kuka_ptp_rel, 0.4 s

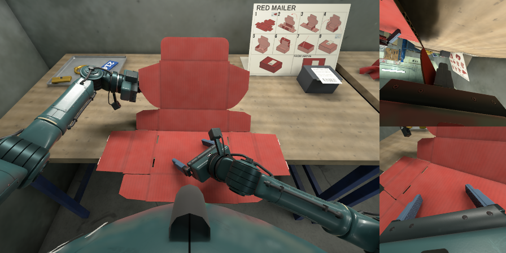R joints 23 34 -62 122 3 -52 38, 422 -5 798, 67 52 -54, 62 -78 1, 106. L joints 54 23 -37 50 -69 73 -82, 622 109 882, 15 -93 -34, 99 15 2, 0. Torso joints 338. Base. Head 0 48. Camera 108 0 1265, 67 0 -74, 0 -100 0

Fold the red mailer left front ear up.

R: PTP_REL {A1 -0.06, A2 -0.02, A3 -0.02, A4 -0.19, A5 -0.05, A6 0.18, A7 0.00}
L: PTP_REL {A1 -5.61, A2 4.70, A3 2.97, A4 13.02, A5 1.26, A6 3.09, A7 4.28}
SET_torso({t1 0.9})
